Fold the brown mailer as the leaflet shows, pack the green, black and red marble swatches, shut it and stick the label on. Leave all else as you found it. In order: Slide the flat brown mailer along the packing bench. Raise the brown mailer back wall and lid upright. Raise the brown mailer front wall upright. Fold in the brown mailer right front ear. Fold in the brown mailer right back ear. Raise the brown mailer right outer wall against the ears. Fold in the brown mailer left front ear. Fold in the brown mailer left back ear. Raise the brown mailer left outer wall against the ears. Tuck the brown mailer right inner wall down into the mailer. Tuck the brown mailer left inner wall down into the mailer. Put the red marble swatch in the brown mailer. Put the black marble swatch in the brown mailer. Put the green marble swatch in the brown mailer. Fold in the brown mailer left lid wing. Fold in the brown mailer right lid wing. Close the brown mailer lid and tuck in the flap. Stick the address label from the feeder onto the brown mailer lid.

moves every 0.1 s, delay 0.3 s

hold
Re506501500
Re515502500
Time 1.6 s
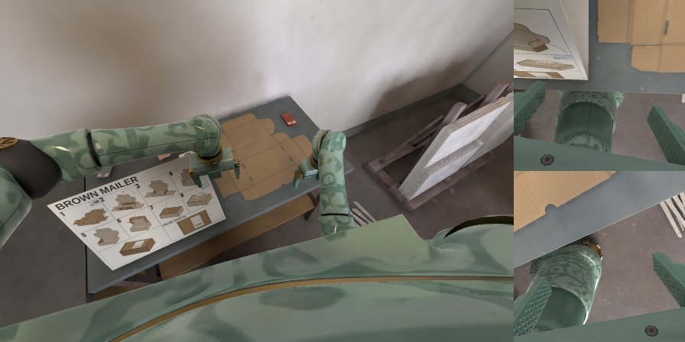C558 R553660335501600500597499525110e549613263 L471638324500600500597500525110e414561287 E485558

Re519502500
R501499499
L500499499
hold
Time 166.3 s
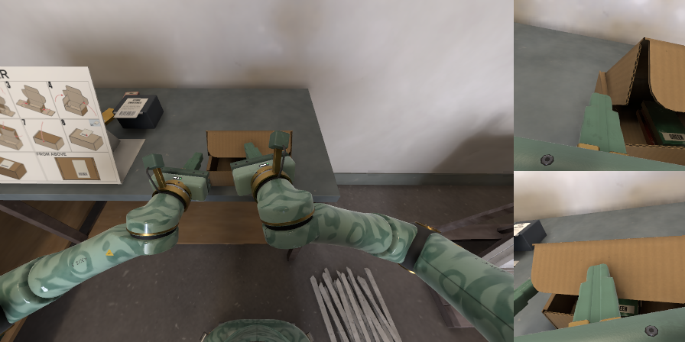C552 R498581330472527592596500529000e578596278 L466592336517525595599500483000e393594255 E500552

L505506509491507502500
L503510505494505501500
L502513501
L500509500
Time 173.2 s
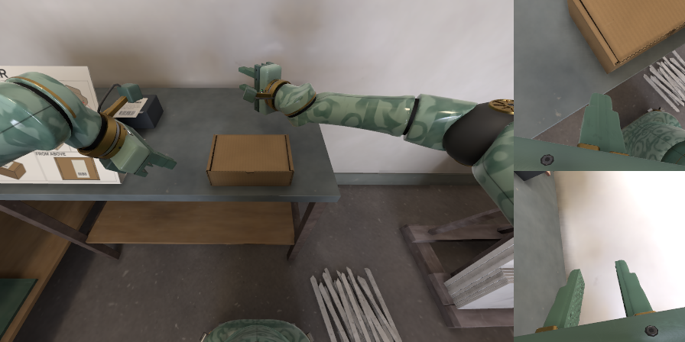C552 R492568385438510578501401514035e584547301 L455584319535587536572500430000e375557266 E500552

L499500499 B503524505
B504536508
B505545510
B506551511
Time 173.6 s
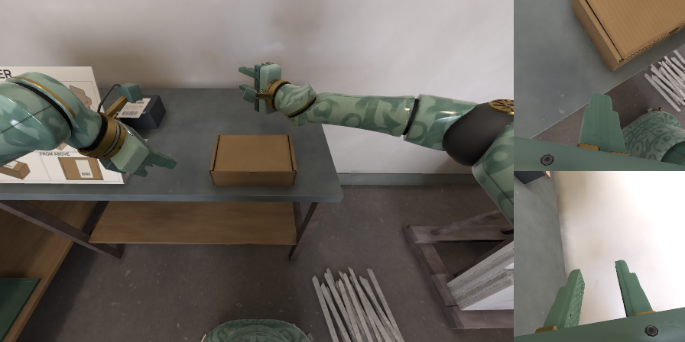C552 R492568385438510578502401514035e583547302 L455584319535587536572500430000e374557266 E500552

B506556512
B506556513
B506554513
B505549511
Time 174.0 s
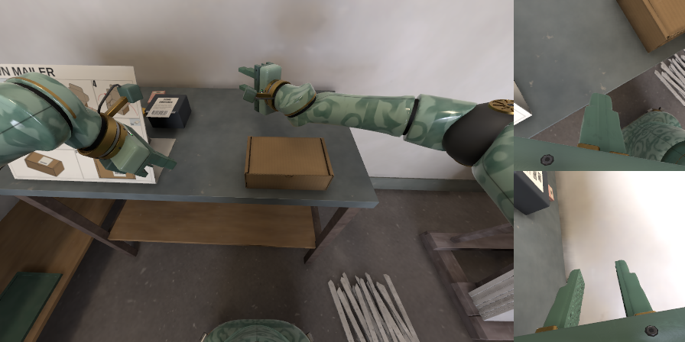C552 R492568385438510578501401514035e587547301 L455584319535587536572500430000e378557266 E500552

B504540509
B503529507
B502518504
hold
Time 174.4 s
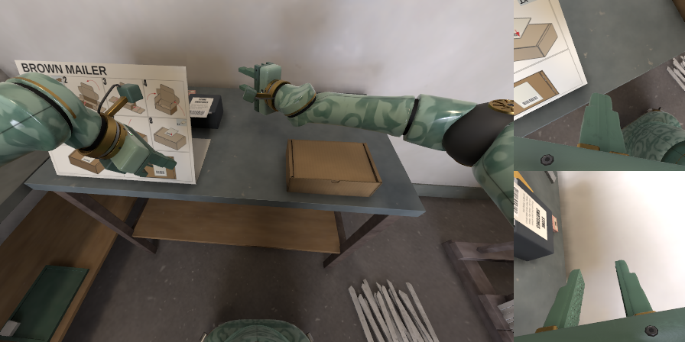C552 R492568385438510578501401514035e587547301 L455584319535586536572500430000e378557266 E500552

hold
hold
R500499499
hold
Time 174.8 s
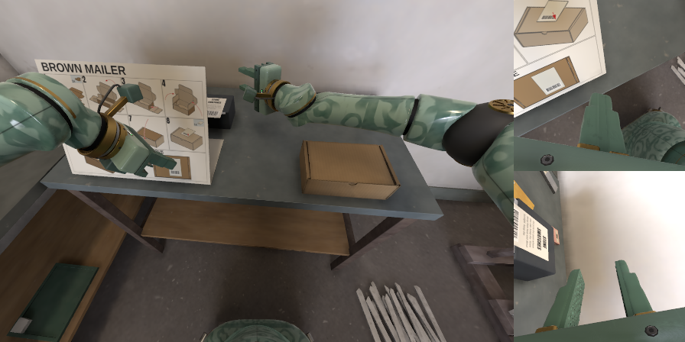C552 R492568385438510578501401514035e584547301 L455584319535587536572500430000e375557266 E500552

hold
hold
R491516495
R481532491
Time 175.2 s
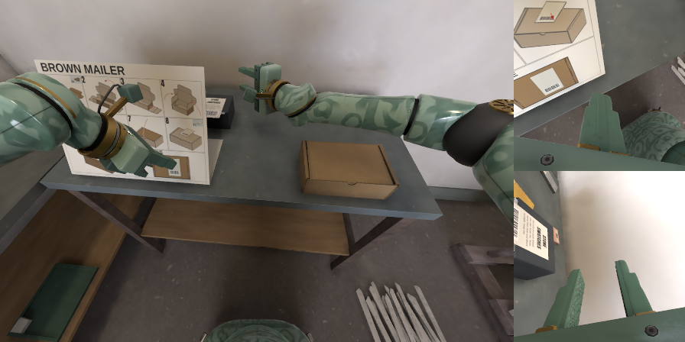C552 R492568385438510578501401514035e584547301 L455584319535587536572500430000e375557266 E500552

R478539489
R479538489
R478538488e479530495
R479536490500501500500e477527494
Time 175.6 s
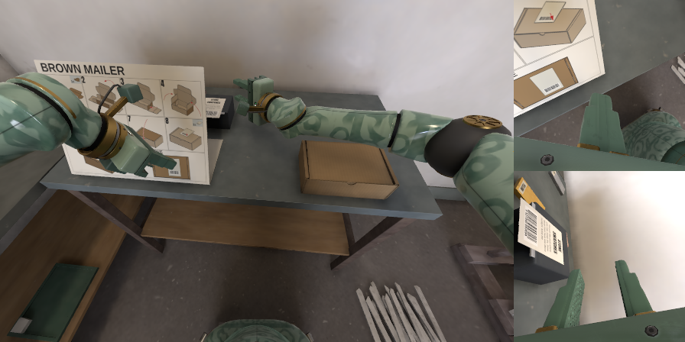C552 R486579382438510578501401514035e579557301 L455584319535587536572500430000e375557266 E500552

R479532496e474524493
R479523503e471518494
R480513512e468510497
R482506518e466504498
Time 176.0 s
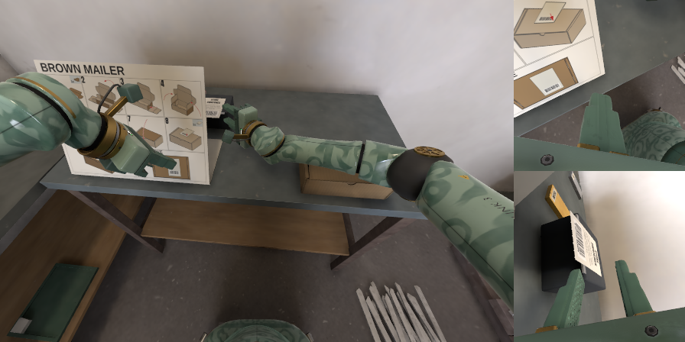C552 R476595379439510578501401514035e568570298 L455584319535587536572500430000e375557266 E500552

R488501514e475500498
R495499507
R499499503
hold
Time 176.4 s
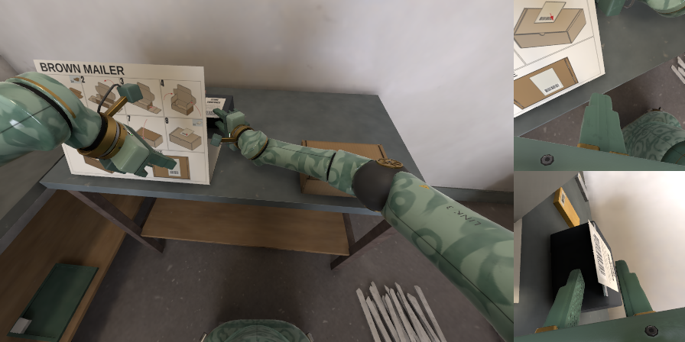C552 R468599385438510578501401514035e555573297 L455584319535587536572500430000e375557266 E500552

hold
R500499499500500500465
hold
hold
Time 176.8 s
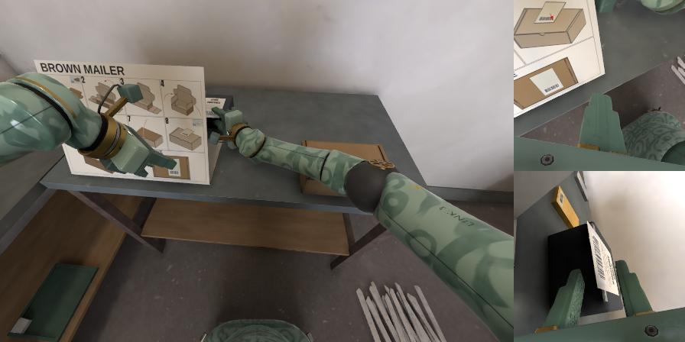C552 R468600386439510578501401514035e554573297 L455584319535587536572500430000e375557266 E500552

hold
hold
hold
R501491499
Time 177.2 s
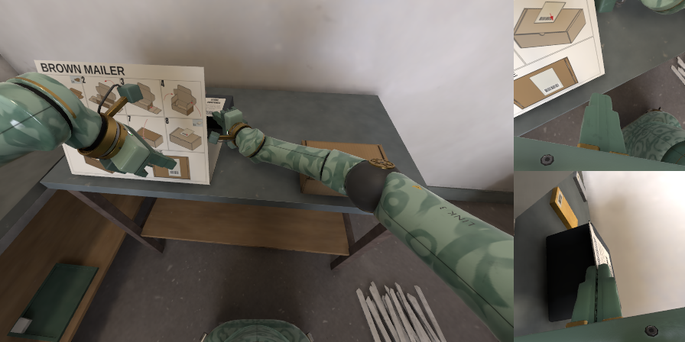C552 R468599386439510578502401514000e554573297 L455584319535587536572500430000e375557266 E500552

R503481498
R507472495
R513469493
R526472492
R538476490e548479503
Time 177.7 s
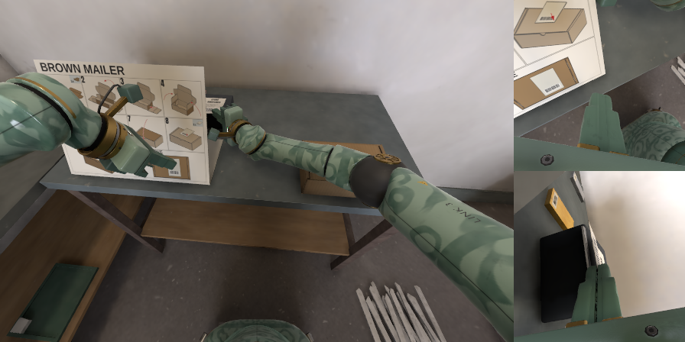C552 R469594385439510578502401514000e559567299 L455584319535587536572500430000e375557266 E500552

R544480486e551482498
R545484482e551487492
R543490478e549492487
R542495474e547496483
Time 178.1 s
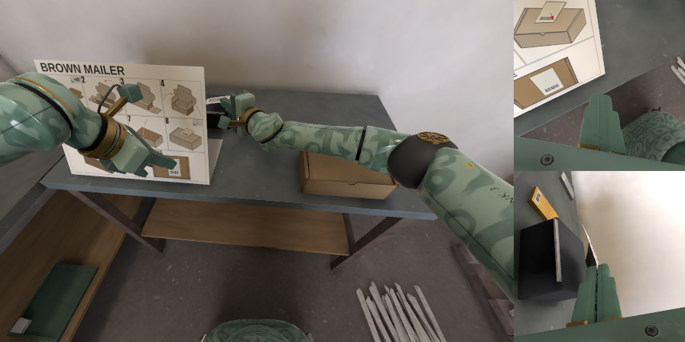C552 R482582381439511578501401514000e578558301 L455584319535587536572500430000e375557266 E500552

R542498473e545499479
R541500471e544500475
R541500471e542500472
R541500471e540499469 L504499500
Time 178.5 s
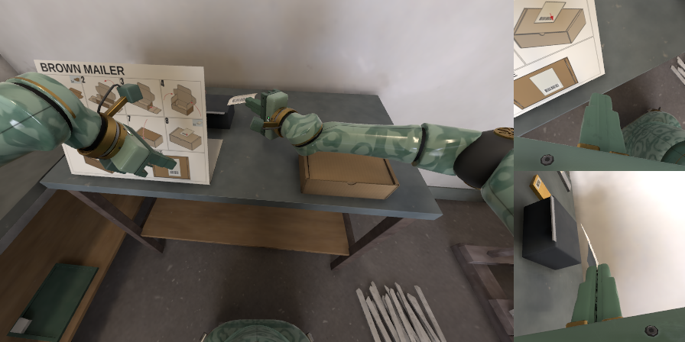C552 R501579370439511578501401514000e599556293 L455584319535587536572500430000e375557266 E500552

R541500471e539498466 L523498503502502498500
R542500471e537498463 L543497506505503495500
R541500471500499500500e534497460 L551497508506503494500
R541500471e532496456 L553496508506504494500
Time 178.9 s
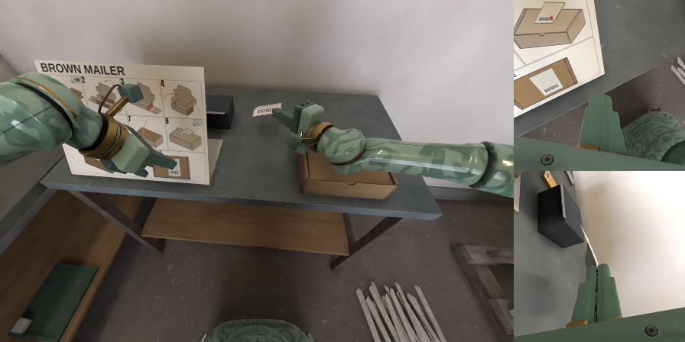C552 R519579357439511578501401514000e617555280 L457584319536586536571500430000e378559269 E500552

R542500470e529495453 L553496507506504494500
R542500470e526493451 L552496507505504493500
R541501471e522491450 L552496507505504493500
R541502472e517487451 L552496507506504494500
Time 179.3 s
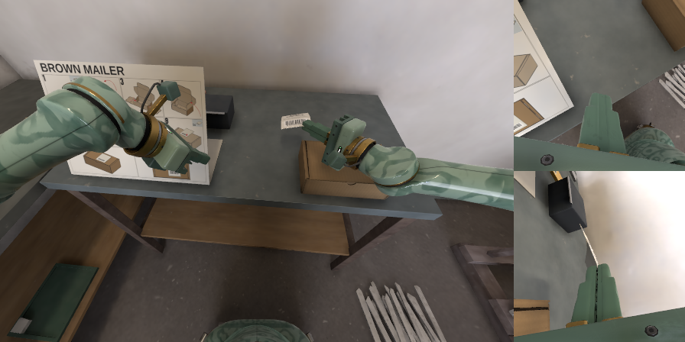C552 R537579345438511578501401514000e631553261 L479583323545579541567500426000e392566282 E500552

R543507474 L552496507506503494500
R543514477 L552496507506503493500
R541522483 L552497507506504493500
R536526488 L548497507506504494500
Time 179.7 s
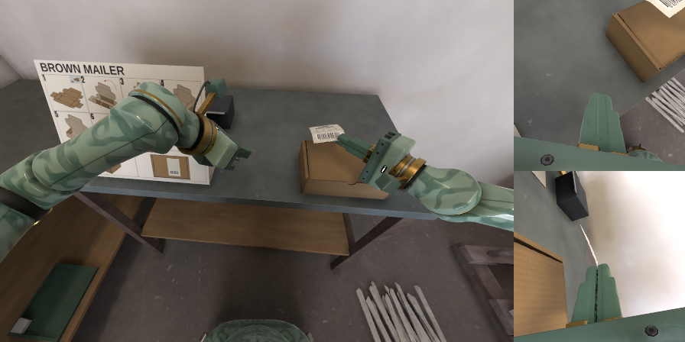C552 R555580332438510578501401514000e639547240 L502581326555571543562499422000e410572291 E500552

R521518493 L529498504504502496500
R507506497
L499499500
hold
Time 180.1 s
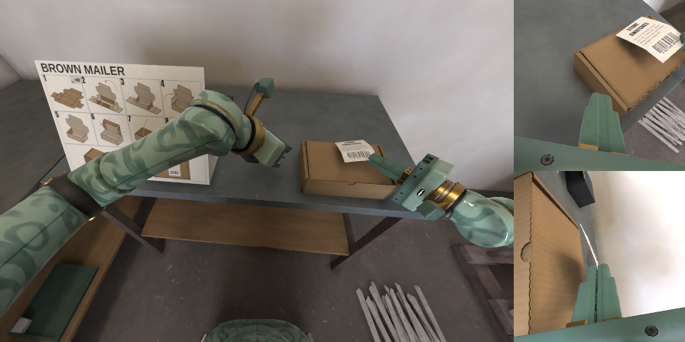C552 R570588325438510578501401514000e640544233 L522580329563563545558500419000e423576294 E500552

R500501500
R500510500
R500518500 L502501501
R500515500 L520505508
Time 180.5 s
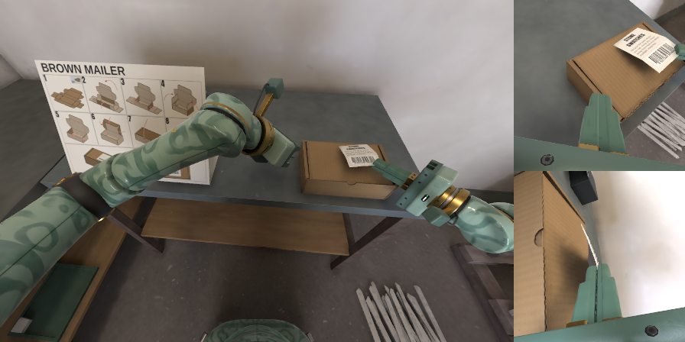C552 R572589325438510578501401514000e640543232 L524580329564562546558500419000e425577294 E500552

R500509500 L540509516
R501506500 L548511519
R500505500 L549511519
L548511518
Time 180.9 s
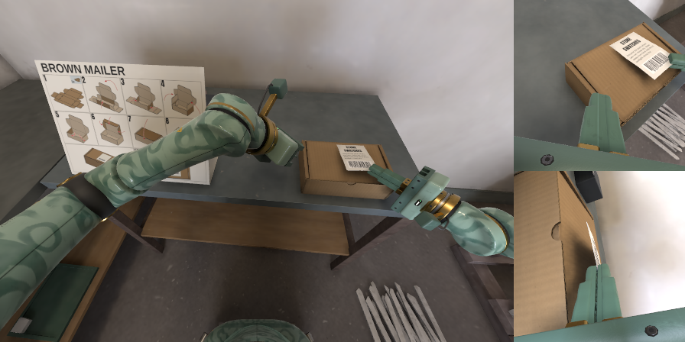C552 R572595325438510578501401514000e639547235 L531581332564562546558500419000e434577295 E500552

L548511518
L545511517
L540514515
L529520509500500500500
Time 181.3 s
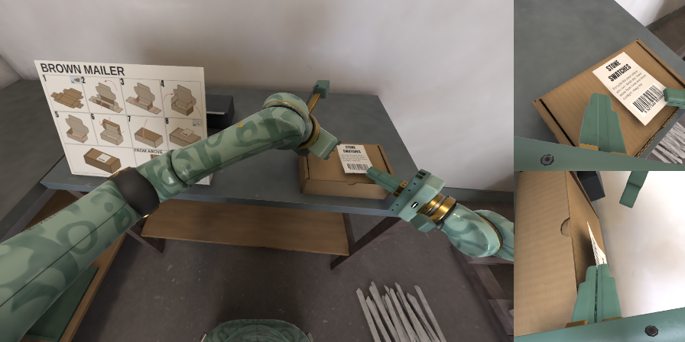C552 R572597325438510578501401514000e639547235 L552587340564562546558500419000e454575296 E500552

L518524502
L508521500
L502514499
L499509499
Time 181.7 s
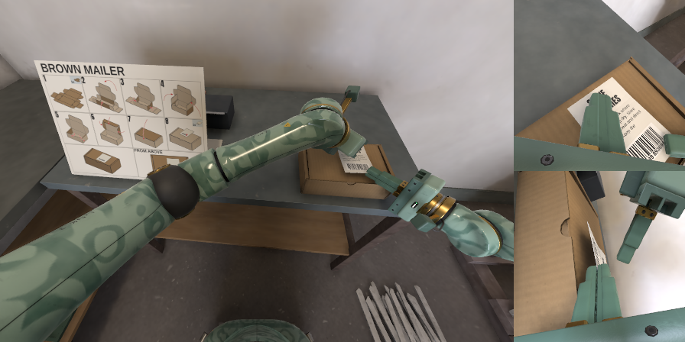C552 R572597325438510578501401514000e639547235 L567593346564562545558500419000e466572294 E500552

R500500499
hold
hold
R500498499500500500512 L499508502
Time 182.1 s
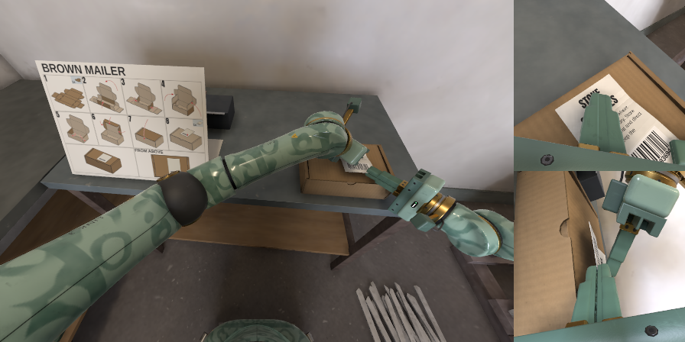C552 R572597325438510578501401514000e639548236 L570598346565560546558500418000e469574292 E500552

R500496499 L499507502
hold
R502499498
R509499490
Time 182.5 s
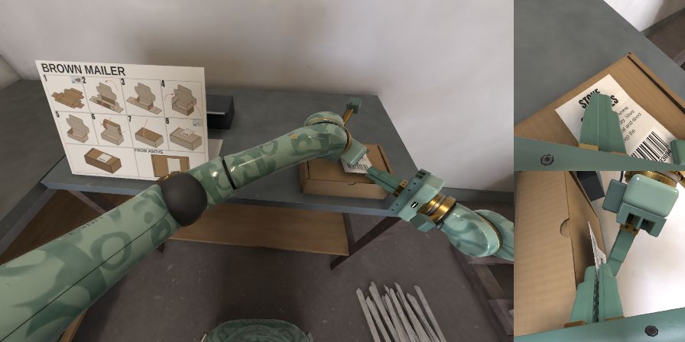C552 R572597325438510578501401514011e639547236 L570598346565560546558500418000e469574292 E500552

R518498483 L498505501
R534495485 L498496498
R545491492500500501538 L498488494
R547487498 L499488482
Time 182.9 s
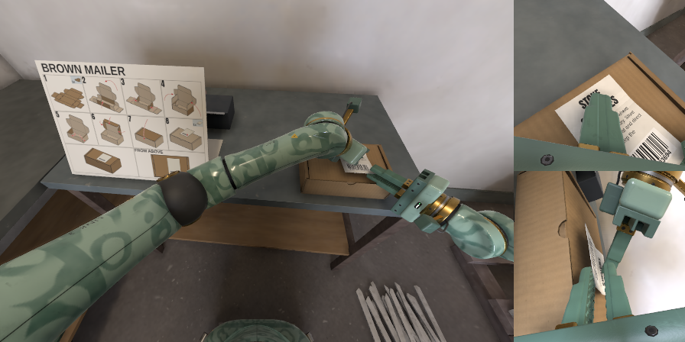C552 R575596322438510578501401514012e640543231 L570597346565560546558500418000e469574292 E500552

R543485502 L498498473
R544489504e500493489 L499511481
R539487506e499494493 L500517492
R523490503e500497497 L499512497e498505499
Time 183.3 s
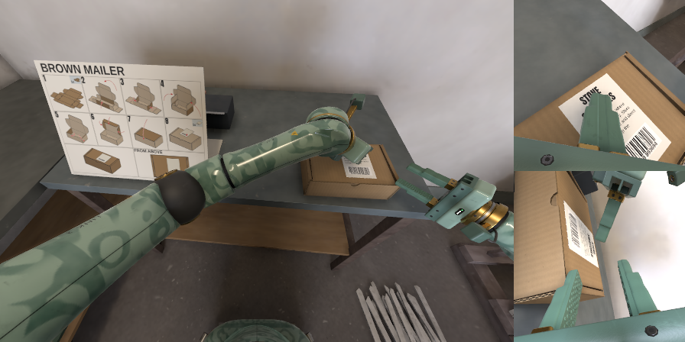C552 R591591319437509577502401513049e640537226 L569594342564561546558500419000e468574292 E500552

R506497501
hold
L500505501
L499496499
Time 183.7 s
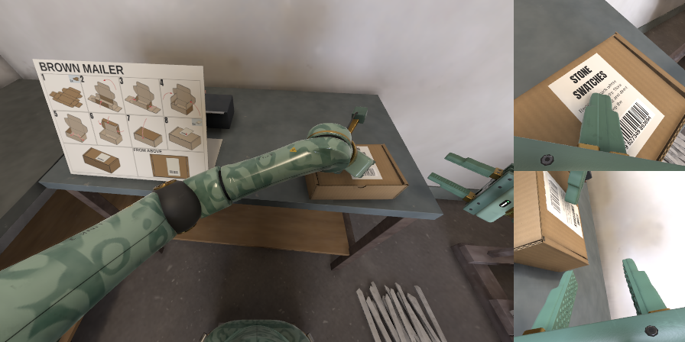C552 R606586320438510577501401514050e640534222 L569598336565561546558500419000e466578291 E500552

L499487494
L499487482
L498498473
L498511480
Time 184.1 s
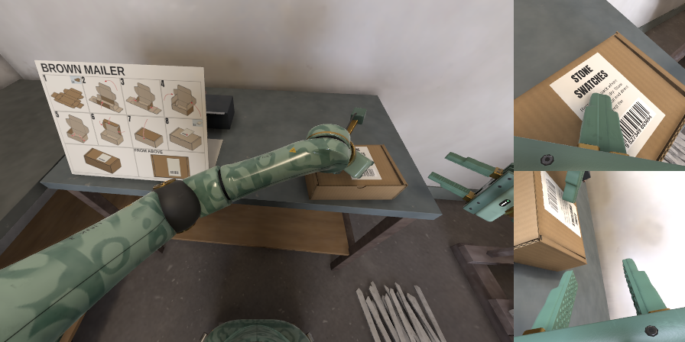C552 R606587320438510578501401514050e640535222 L568597336564561546558500419000e465578291 E500552

R500500500 L500518492
L500512498
L499506499500500501500
hold
